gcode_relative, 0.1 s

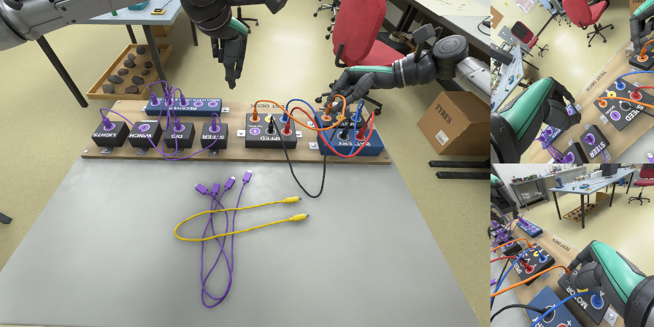R 620 -214 74, -28 63 -73, 91 41 0, 0, tips 12 35 125, 16 55 126, 7 45 63, -10 43 56, -22 42 51. L 607 23 153, 1 2 -100, -96 27 0, 13, tips 15 -27 124, 15 -67 125, 6 -43 74, -10 -41 66, -21 -39 60. Base. Head 0 40. Camera 162 0 400, 64 0 -77, 0 -100 0

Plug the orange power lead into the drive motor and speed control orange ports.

T1 G91 G1 X-0.1 Y0.7 Z-0.7 A-0.4 B1.8 C0.2 S0.0
T1 M100 (index) -1.1 0.6 0.7
T2 G91 G1 X0.0 Y0.0 Z0.0 A0.0 B0.0 C0.0 S12.5
